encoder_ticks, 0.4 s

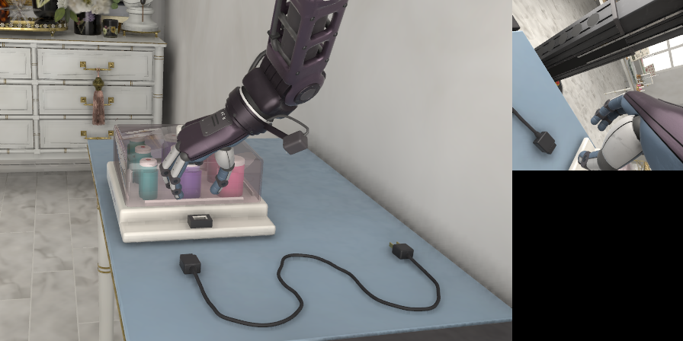R joints 84 83 -130 106 -48 50 27, 277 -287 127, 30 29 -91, -68 73 0, 36, tips 13 15 104, 20 64 105, 5 64 105, -8 34 56, -18 33 50. Torso joints 777. Base. Camera -449 -709 418, 87 40 -30, 44 -90 7
2998,2989,565,3251,1507,2617,2354,36,13,15,104,20,64,105,5,64,105,-8,34,56,-18,33,50,777,0,0,2048

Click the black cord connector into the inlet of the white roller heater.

2998,2994,564,3252,1491,2628,2350,37,13,15,104,20,64,105,5,64,105,-8,34,55,-18,33,50,777,0,0,2048
